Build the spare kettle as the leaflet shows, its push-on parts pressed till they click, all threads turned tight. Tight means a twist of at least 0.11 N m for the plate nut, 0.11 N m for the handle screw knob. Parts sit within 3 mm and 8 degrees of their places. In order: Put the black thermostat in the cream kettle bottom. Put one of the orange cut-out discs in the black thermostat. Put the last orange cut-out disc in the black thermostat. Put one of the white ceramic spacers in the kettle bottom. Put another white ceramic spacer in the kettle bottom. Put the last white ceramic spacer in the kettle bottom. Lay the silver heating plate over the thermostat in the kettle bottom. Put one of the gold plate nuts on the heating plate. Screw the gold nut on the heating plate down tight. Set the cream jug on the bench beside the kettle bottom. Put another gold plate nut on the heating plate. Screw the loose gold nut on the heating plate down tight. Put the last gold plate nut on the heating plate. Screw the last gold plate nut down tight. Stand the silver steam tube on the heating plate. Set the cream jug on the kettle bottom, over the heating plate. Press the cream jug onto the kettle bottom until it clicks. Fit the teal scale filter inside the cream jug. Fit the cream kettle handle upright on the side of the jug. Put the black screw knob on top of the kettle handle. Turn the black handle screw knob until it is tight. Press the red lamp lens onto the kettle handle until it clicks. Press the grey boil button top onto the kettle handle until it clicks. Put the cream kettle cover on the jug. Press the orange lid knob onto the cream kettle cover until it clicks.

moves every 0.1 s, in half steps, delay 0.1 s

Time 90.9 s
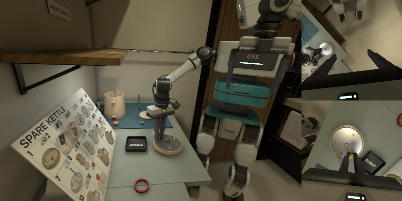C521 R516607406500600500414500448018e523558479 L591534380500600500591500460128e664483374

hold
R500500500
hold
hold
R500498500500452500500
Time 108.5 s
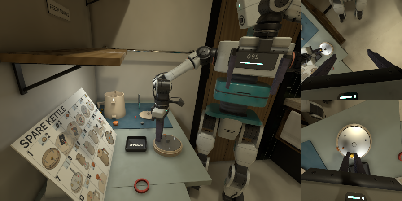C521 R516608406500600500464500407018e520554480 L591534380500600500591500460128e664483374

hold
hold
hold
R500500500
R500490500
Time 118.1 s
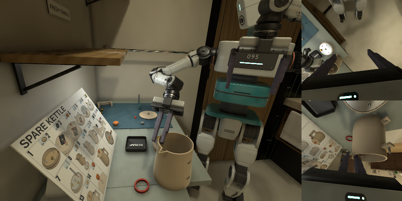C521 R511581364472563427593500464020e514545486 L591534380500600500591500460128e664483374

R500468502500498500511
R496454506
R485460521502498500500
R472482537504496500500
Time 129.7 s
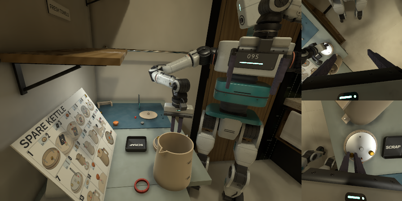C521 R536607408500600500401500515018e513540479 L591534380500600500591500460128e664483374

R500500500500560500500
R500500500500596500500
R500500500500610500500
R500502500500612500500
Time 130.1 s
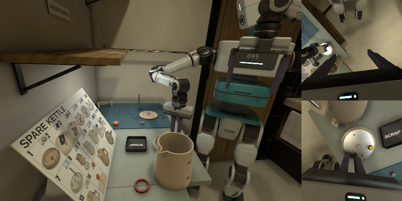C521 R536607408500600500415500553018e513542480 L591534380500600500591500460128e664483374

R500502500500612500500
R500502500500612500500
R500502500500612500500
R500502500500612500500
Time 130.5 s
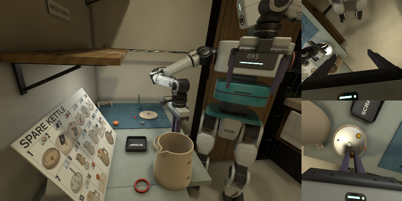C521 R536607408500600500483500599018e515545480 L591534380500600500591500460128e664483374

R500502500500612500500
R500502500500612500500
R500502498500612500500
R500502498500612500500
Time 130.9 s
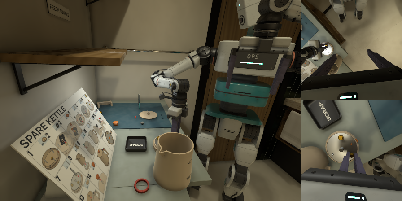C521 R536607409500600500563500578018e517549480 L591534380500600500591500460128e664483374

R500502498500612500500
R500502498500612500500
R500502498500612500500e510514498
R500502498500612500500e502502498
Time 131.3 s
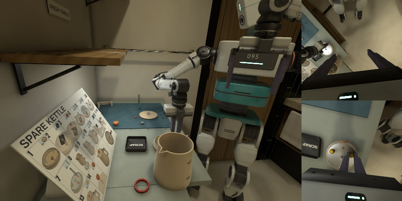C521 R536607409500600500600500505018e520554480 L591534380500600500591500460128e664483374

R500502498500612500500e500500498
R498502498500612500500e502502498
R498502498500612500500e502500498
R498502498500612500500e500500498
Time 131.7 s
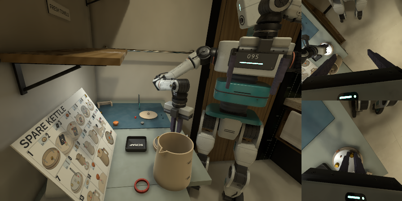C521 R536607409500600500570500429018e520554480 L591534380500600500591500460128e664483374

R498502498500612500500e500500498
R498502498500612500500e500500500
R498502500500612500500e500500500
R498502500500596500510e498496500
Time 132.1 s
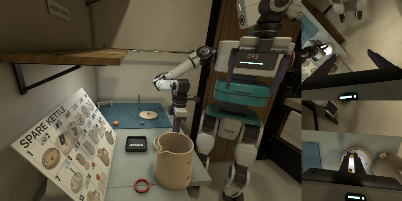C521 R536607408500600500494500400018e520554480 L591534380500600500591500460128e664483374

R498502500500552500509
hold
R498502500500502500500
hold
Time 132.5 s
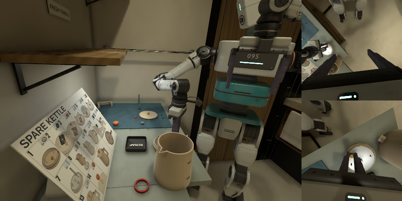C521 R536607408500600500452500413018e520554480 L591534380500600500591500460128e664483374

hold
hold
hold
R500500500500454500500
R500500500500408500500
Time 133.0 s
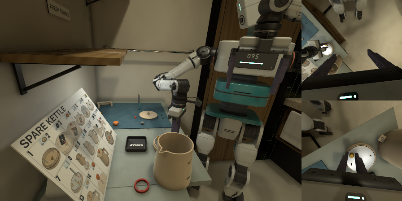C521 R536607408500600500451500413027e520554480 L591534380500600500591500460128e664483374

R500500500500392500500
R500500500500390500500
R500500500500390500500
R500498500500390500500
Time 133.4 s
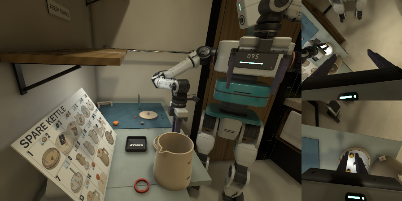C521 R536607408500600500524500403027e517550481 L591534380500600500591500460128e664483374

R502500500500390500500
R500500500500392500500
R500500500500392500500
R500500500500390500500
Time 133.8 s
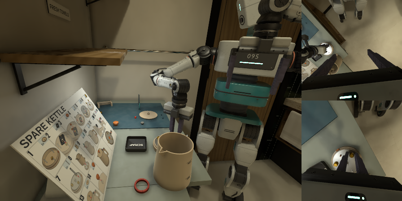C521 R536607408500600500587500452027e515546480 L591534380500600500591500460128e664483374

R500500500500390500500
R498500500500390500500e490478496
R500500500500390500500
R500500500500392500500
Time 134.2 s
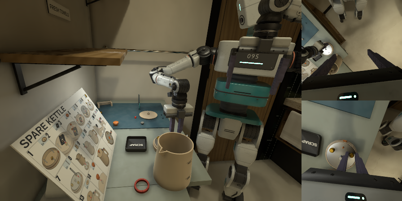C521 R536607408500600500595500532027e513542480 L591534380500600500591500460128e664483374

R500500500500392500500
R498500500500390500500
R500500500500390500500
R500500500500390500500
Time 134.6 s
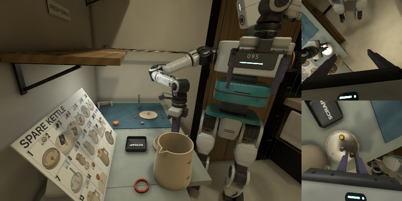C521 R536607408500600500541500591027e512540480 L591534380500600500591500460128e664483374

R500500500500390500500
R500500500498392500500
R500500500498392500500
R500500500500398500473
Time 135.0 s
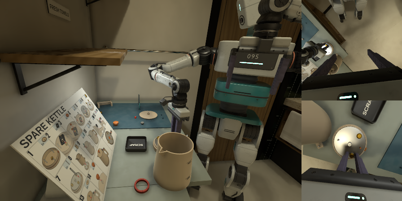C521 R536607408500600500461500592027e511537479 L591534380500600500591500460128e664483374

R500500500500436500500
R500498498500478500500
R500500500
R500500500500508500500
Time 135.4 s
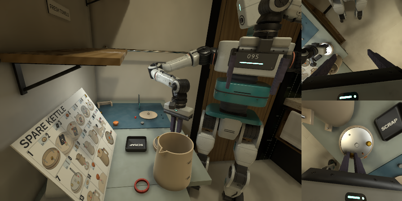C521 R536607408500600500422500563018e511536479 L591534380500600500591500460128e664483374

R500500500500550500500
R500500500500594500500
R500500500500614500500e502504500
R500500500500618500500
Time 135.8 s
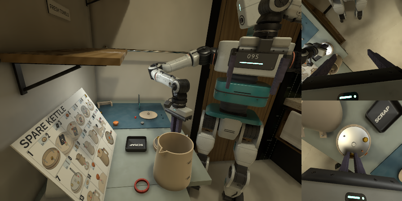C521 R536607408500600500450500586018e512537479 L591534380500600500591500460128e664483374

R500500500500620500500
R500500500500620500500
R500500500500620500500
R500500500500618500500
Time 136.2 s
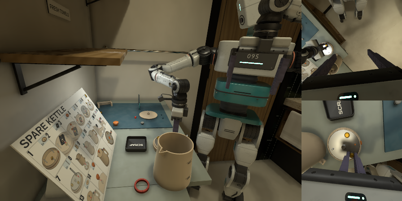C521 R536607408500600500536500593018e512539480 L591534380500600500591500460128e664483374

R500500500500618500500
R500500498500620500500
R500500498500620500500
R500500498500620500500
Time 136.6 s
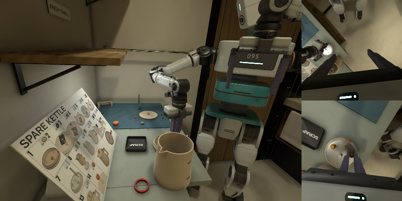C521 R536607409500600500595500530018e514543480 L591534380500600500591500460128e664483374

R500500500500618500500e504510500
R500500500500618500500
R500500500500620500500
R498500500500620500500
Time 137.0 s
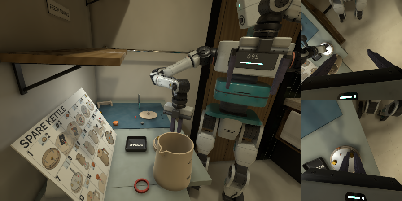C521 R536607408500600500583500445018e515546480 L591534380500600500591500460128e664483374

R498500500500618500500
R498500500500618500500
R500500500500620500500
R500500500500620500500
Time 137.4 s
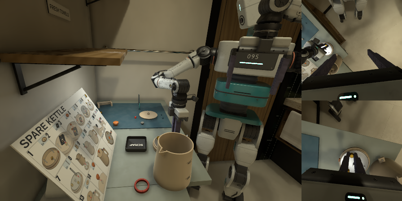C521 R536607408500600500509500400018e518551480 L591534380500600500591500460128e664483374

R500500500500618500500e514520499
R500500500500610500510
R500500500500570500500
R500500500500526500500
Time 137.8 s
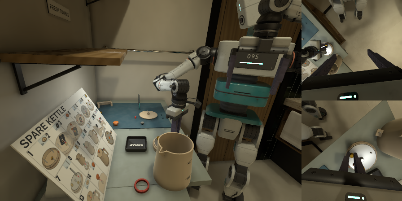C521 R536607408500600500429500429018e521556480 L591534380500600500591500460128e664483374

hold
hold
hold
R502500500500490500500
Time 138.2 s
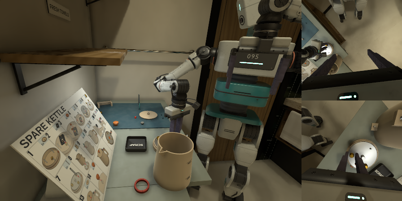C521 R536607408500600500421500438028e522556480 L591534380500600500591500460128e664483374

R502500500500450500500
R500500500500406500500
R498500500500386500500
R500500500500382500500
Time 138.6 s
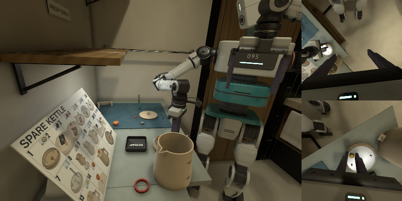C521 R536608408500600500459500409028e520554480 L591534380500600500591500460128e664483374

R500500502500380500500
R500500500500380500500
R500500500500380500500
R502500500500382500500
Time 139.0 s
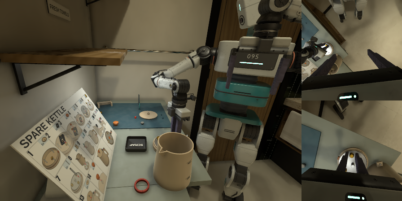C521 R536608408500600500546500411028e517549481 L591534380500600500591500460128e664483374

R500500500500382500500
R500500500502380500500e488476497
R500500500502380500500
R498500500500382500500
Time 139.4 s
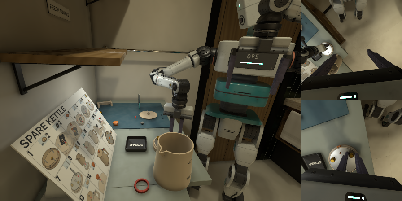C521 R536608408500600500598500480028e515545480 L591534380500600500591500460128e664483374

R500500500500382500500
R500498500500380500500
R500498500500380500500
R500500500500382500500
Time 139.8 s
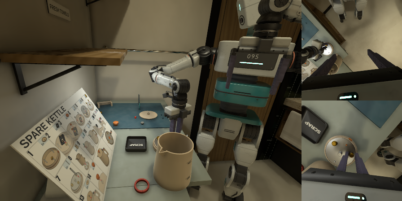C521 R536607408500600500577500564028e513541480 L591534380500600500591500460128e664483374

R500500498500382500500
R500502500500382500500
R500500500500380500500
R500500500500380500500
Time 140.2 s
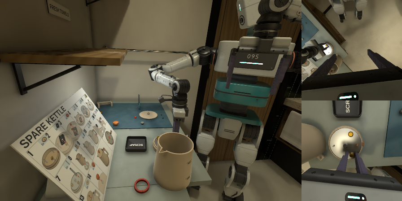C521 R536608408500600500498500600028e512539479 L591534380500600500591500460128e664483374

R500500500500382500500
R500500500500390500473
R500500500500430500500
hold
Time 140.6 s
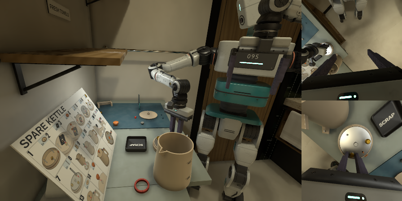C521 R536608408500600500425500566028e511537479 L591534380500600500591500460128e664483374

R500500500500496500500
R500500500
hold
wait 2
R500500500500550500500e500498500
